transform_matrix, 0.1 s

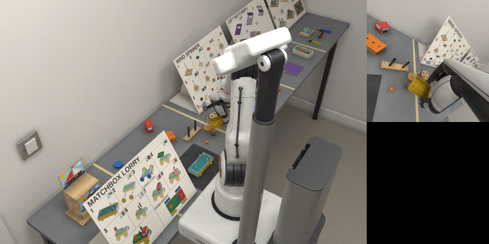R 352 -402 102, -14 -15 -98, 81 -59 -2, 27, tips 21 34 177, 22 100 178, 9 63 90, -14 61 80, -31 59 73. Base. Camera -308 801 1279, 44 -61 -66, -82 -57 -2
matrix: 0.576 0.806 -0.135 0.352 0.792 -0.591 -0.151 -0.402 -0.202 -0.020 -0.979 0.102; gripper: 0.027; thumb: 0.021 0.034 0.177; index: 0.022 0.100 0.178; middle: 0.009 0.063 0.090; ring: -0.014 0.061 0.080; little: -0.031 0.059 0.073
base: 0.000 0.000 0.000

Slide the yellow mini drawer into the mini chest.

matrix: 0.583 0.799 -0.148 0.356 0.786 -0.601 -0.147 -0.393 -0.206 -0.031 -0.978 0.104; gripper: 0.012; thumb: 0.022 0.040 0.175; index: 0.023 0.093 0.177; little: -0.030 0.059 0.073
